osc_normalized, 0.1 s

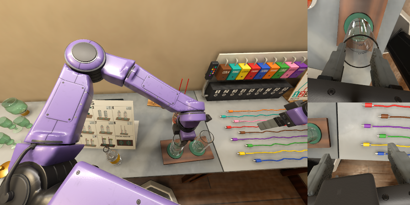R 504 -337 1118, 21 15 -97, 57 -82 0, 94. L 369 -15 1011, 0 0 -100, -90 -44 0, 42. Base. Head 20 51. Camera 122 26 1536, 59 22 -78, 34 -94 0

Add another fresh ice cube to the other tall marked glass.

[0.000, 0.000, 0.000, 0.000, 0.000, 0.000, -1.00, 0.000, 0.000, 0.000, 0.000, 0.000, 0.000, 0.10, 0.000, 0.000, 0.000, 0.000, 0.000]
